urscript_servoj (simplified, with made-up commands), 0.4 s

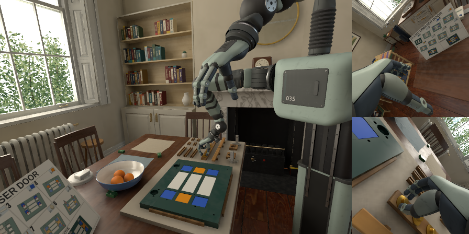R joints 90 50 -30 115 -48 57 -25, 203 -499 50, -1 0 -100, 65 -76 0, 18, tips 13 25 105, 20 56 105, 5 55 105, -8 34 56. L joints 157 0 30 95 29 -25 3, 553 70 484, 0 0 -100, -100 0 0, 81, tips 13 10 103, 18 -89 104, 3 -89 105, -11 -90 102. Torso joints 825. Base. Camera 802 386 539, -42 -88 -23, -90 44 -6
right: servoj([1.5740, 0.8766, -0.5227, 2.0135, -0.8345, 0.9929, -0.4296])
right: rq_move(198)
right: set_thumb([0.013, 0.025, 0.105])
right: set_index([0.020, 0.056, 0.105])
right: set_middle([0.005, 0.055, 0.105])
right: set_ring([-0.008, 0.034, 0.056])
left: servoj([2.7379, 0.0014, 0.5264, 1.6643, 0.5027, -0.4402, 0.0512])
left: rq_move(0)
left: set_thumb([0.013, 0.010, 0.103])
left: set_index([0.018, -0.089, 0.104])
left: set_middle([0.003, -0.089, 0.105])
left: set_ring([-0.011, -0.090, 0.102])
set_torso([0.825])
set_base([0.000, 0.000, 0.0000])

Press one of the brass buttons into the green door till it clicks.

right: servoj([1.5670, 0.8786, -0.5119, 2.0081, -0.8255, 0.9940, -0.4250])
right: rq_move(243)
right: set_thumb([0.013, 0.033, 0.105])
right: set_index([0.020, 0.049, 0.105])
right: set_middle([0.005, 0.048, 0.105])
right: set_ring([-0.008, 0.034, 0.055])
set_base([0.000, 0.000, -0.0002])
